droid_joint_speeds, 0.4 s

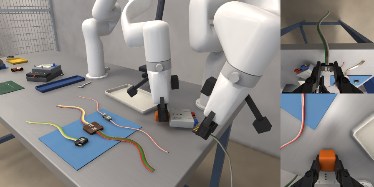R joints 89 40 -28 97 33 46 103, 292 232 45, -6 11 -99, -84 -54 -1, 33. L joints -54 -12 32 155 30 48 40, 350 398 79, -3 -30 -95, 100 -9 0, 32. Camera 809 504 356, -75 -53 -39, -58 82 0

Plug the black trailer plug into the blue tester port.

[0.17, -0.08, -0.17, 0.25, 0.17, -0.23, 0.79, 1.00, 0.02, 0.03, 0.02, 0.06, 0.04, -0.09, -0.01, 0.99]
